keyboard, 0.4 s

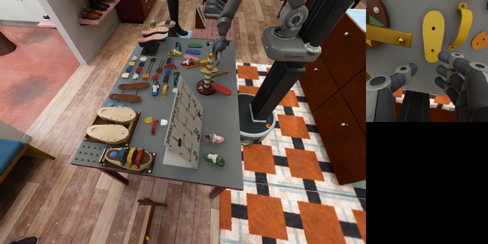R 259 744 1063, 0 100 0, -2 0 100, 38, tips 0 -32 176, 30 30 178, 0 29 178, -30 29 178. Base. Camera 858, -1 84 55, 100 1 0

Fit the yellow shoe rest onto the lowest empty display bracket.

> d5 f25 w19 q2
